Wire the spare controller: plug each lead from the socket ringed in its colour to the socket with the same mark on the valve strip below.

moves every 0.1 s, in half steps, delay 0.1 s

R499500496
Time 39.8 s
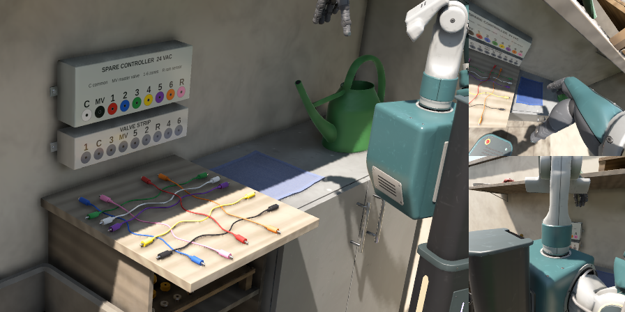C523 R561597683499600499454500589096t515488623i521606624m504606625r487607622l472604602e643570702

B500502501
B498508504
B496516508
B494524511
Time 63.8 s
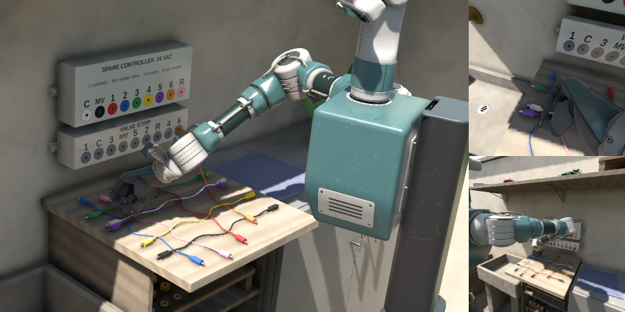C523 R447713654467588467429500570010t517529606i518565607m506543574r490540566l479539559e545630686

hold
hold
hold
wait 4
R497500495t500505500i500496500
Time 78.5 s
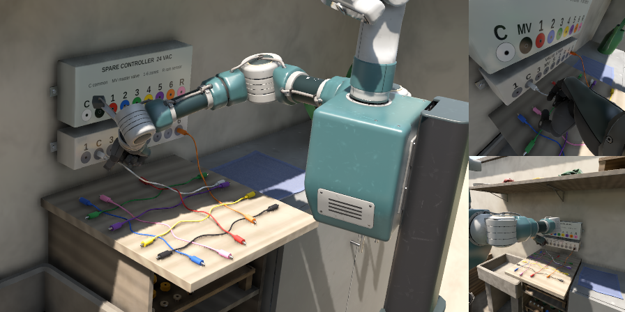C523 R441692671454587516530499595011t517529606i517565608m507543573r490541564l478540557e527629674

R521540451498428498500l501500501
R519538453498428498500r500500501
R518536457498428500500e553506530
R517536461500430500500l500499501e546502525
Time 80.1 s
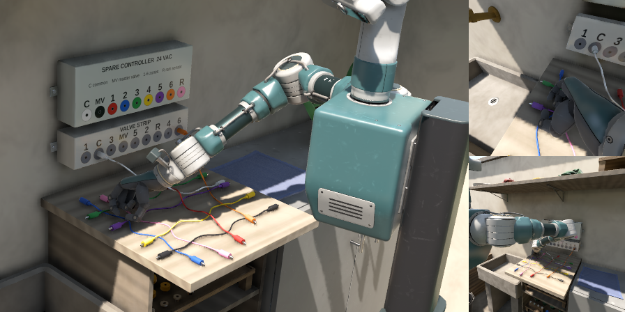C523 R449715650470588463422500562011t517529606i517565608m507543574r490540566l479539560e547632686

R487518483
R491520486
R497520493t500502500i500498500
R501514496t500502499i500497499
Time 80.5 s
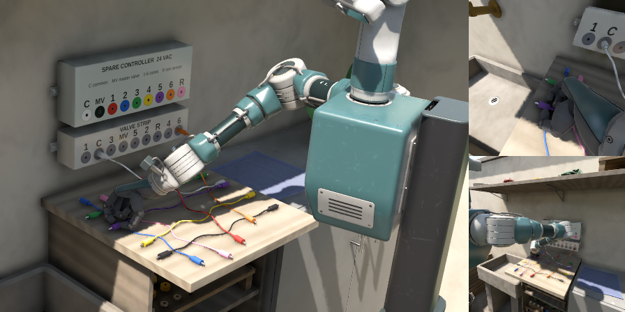C523 R446719647471588463422500563010t517529606i517565608m507543574r490540566l479539560e543635684

R501510496t500501500i500498500
Rt500501499i500498499
Rt500503499i500497499m500500498r500500498l500501498
Rt501506498i501495498m500500497r500500497l501500497
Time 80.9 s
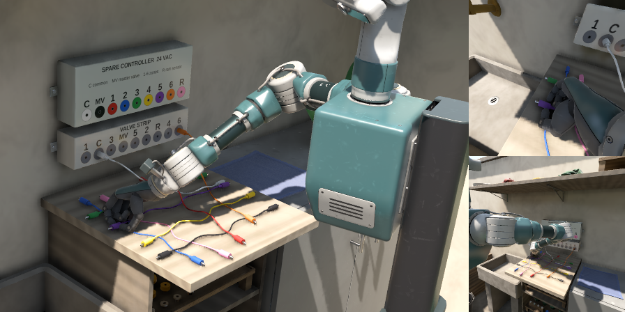C523 R446721647470588463422500563007t518531605i518563607m507543574r490540566l479539560e543637684

Ri501495499m500500497l501501497
Rt500504499m500500497r500500497l501501497
R503504497500500500500i500496499m500500497r500500497
Rt500504499m500500497r500500497l500500498
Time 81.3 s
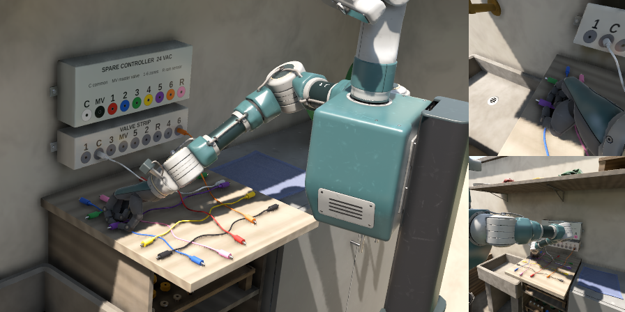C523 R446721647470588463422500563002t518535605i519560606m507543570r490541563l479540556e543637684

Ri501496499m500500497r500500497l500500498
Rt500504499i501495499m500500497l500500498
Rm500500497r500501497l500501498
Rt500505499l500501498
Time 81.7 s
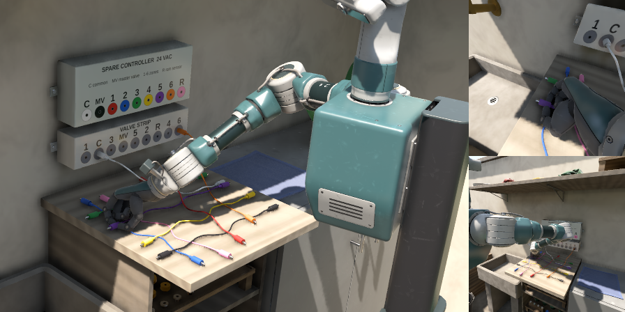C523 R446721647470588464422500563001t518535605i519559606m507543566r490541559l479540553e543637684

Rm500501498r500501498
hold
Rm500501499r499501498l500501499
hold
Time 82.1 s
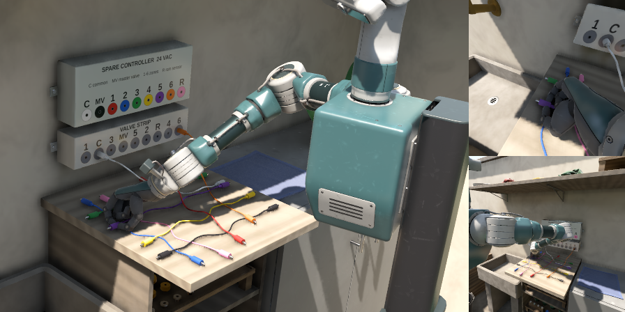C523 R446721647470588463422500563001t518536605i519559607m507544563r490542557l478542551e543637684

R501504494t501510496i502490496m500500501r500501500l500500501
R498502489t502516491i503485491
R492494482t502518490i503483490
R484486472m500500499r500500499l500500499
R481470473500502500500t502516491i503484491m500501499e479482491
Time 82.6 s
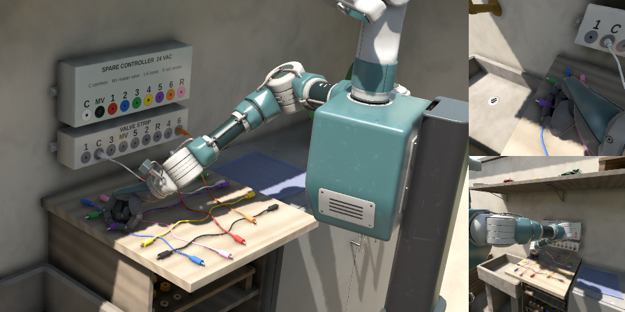C523 R445721646471588463422500563000t518536605i518559607m507544564r490543557l478542552e542637683

R485458484500508500500t501512494i502488494m500501498r499501498e483474494
R496450509500520500500t501507496i502492496l500501499e499470504
R512448540500538500500i502492496e516480512
R528448566502556500500e525484516
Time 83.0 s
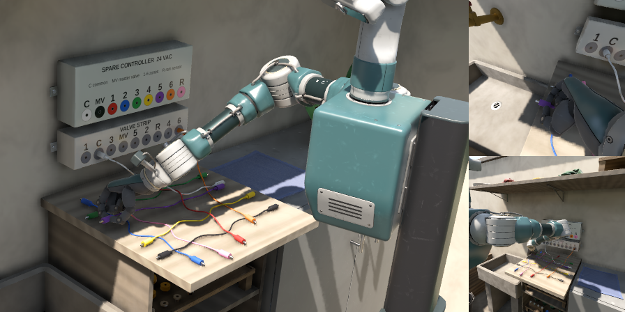C523 R442713643468588465427500568001t517536605i518559607m507545562r490543555l478542551e539633682

R539452581502566500500t501509496i501491495r500500501l501499500e527482516
R541452589500572500500t501511495i501489494m500500501e524484514
R542454594500574498500t502513494i502488493e518484510
R540460597502574498500t502515492i503486492e507490504
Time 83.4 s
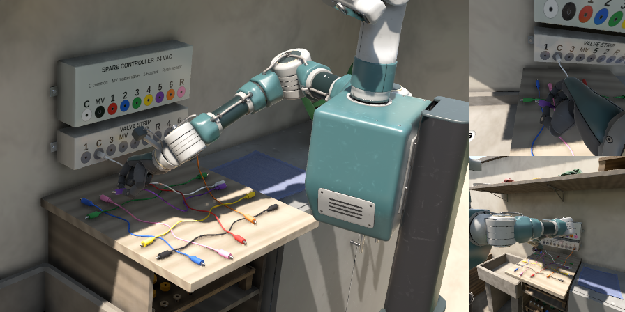C523 R449702661455588483465500594001t518536605i518559607m507545562r490543556l478542550e545629686

R535466600502574498500t502516490i503484490e498490500
R528472603500576498500t503518489i503482489
R520476603500576500500i504483489
R513484597502570500500
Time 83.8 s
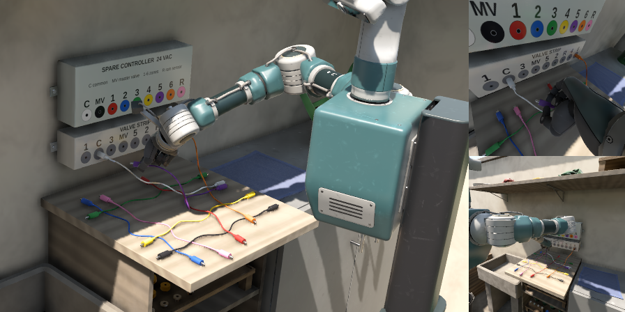C523 R456695683454588508518500598000t517537605i518558607m507545563r490544556l478542550e546627686

R505494585502562498500e462508479
R497500567502550498500e457510474
R488504544502532500500t502516490i503484490e462512477
R486508524500518500500t502514492i503486492e473514482
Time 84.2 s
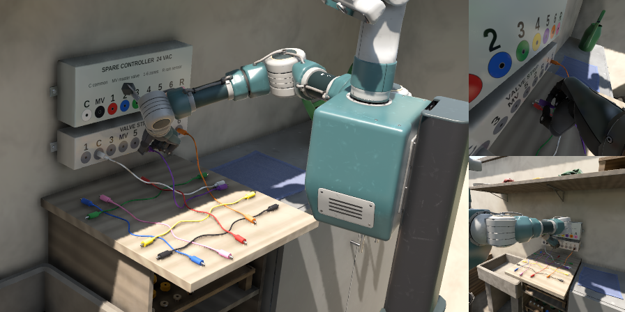C523 R458693703463588528560500580000t518537605i518558607m507545563r490544556l478542550e539628682

R489504512502508500500t501510495i502490494m500500499r500500499e481512485
R495500505t501507497i501492496e486500491
Rt501507496e495502497
R501500496500500500500
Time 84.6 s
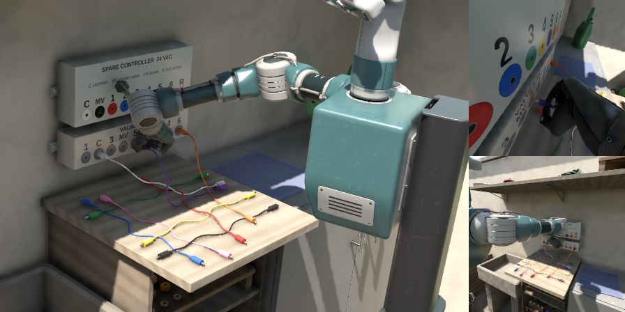C523 R456694707465588532567500574001t518536606i518559608m507545562r490543555l478542550e535630680

hold
hold
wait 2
R503500497
hold
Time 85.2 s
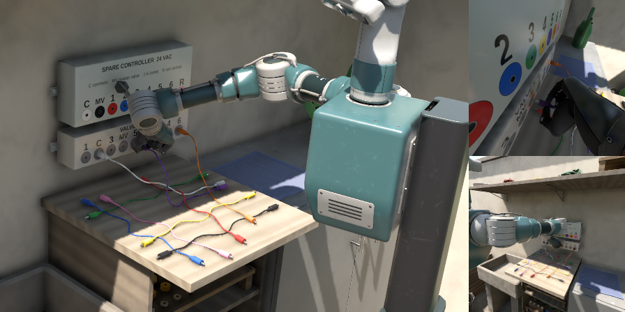C523 R456695707465588531567500574001t518536605i518558608m507545562r490543555l478542550e535630680

hold
hold
R500498498
R498496500498502498500
R494496501
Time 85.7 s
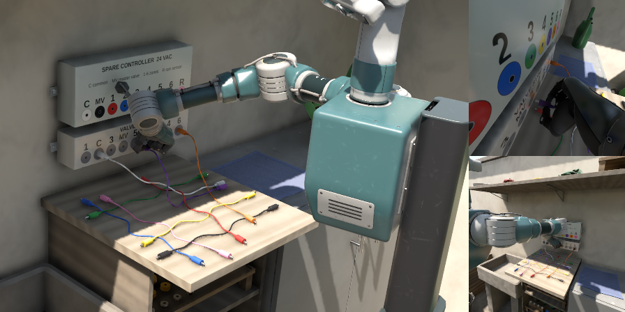C523 R456695707465588531567500574001t518536605i518558608m507545562r490543555l478542550e535630680

R494494501498504498500
R496496501
R496496501
R496498501
